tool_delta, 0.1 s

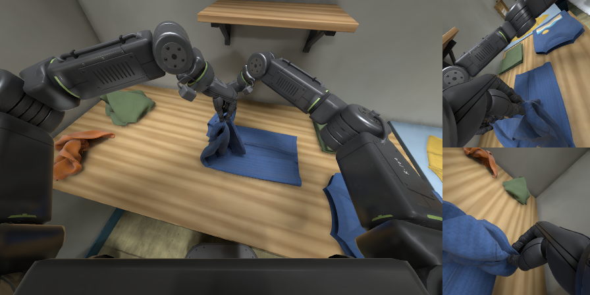R 31 373 502, 0 100 0, -88 0 48, 0, tips 12 29 105, 17 43 105, 4 42 108, -11 39 103, -23 40 92. L 9 278 320, 0 100 0, -96 0 -27, 0, tips 12 -32 106, 19 -44 106, 3 -46 107, -11 -38 102, -24 -40 92. Base. Head 0 52. Camera 520, 0 79 61, 100 0 0

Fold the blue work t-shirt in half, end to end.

R494477501500500495501t505529486i499484492m501488493r500499499l500500500 L520466503500500500500t504466484i497517492m501511495r500499500 B500500500
